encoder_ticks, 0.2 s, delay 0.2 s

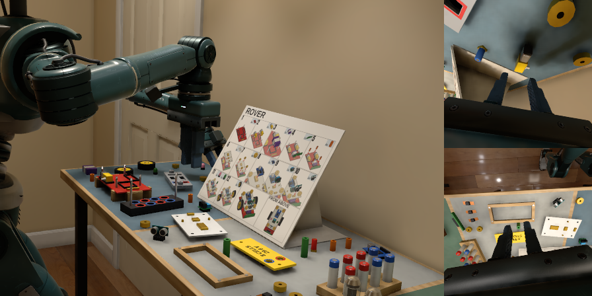R joints 106 102 -93 128 -85 101 16, 278 -423 221, 0 0 -100, -19 98 0, 22. L joints 74 24 -92 60 -74 43 -41, 626 59 60, 26 -56 -78, 91 42 0, 37. Torso joints 405. Base. Camera -204 -1395 471, 48 85 -20, 87 -48 5
3250,3212,988,3505,1081,3202,2225,22,2892,2323,1001,2735,1210,2540,1579,37,405,0,0,2048

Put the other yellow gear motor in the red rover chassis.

3250,3212,989,3506,1081,3203,2225,22,2849,2275,1031,2631,1246,2572,1457,37,405,0,0,2048
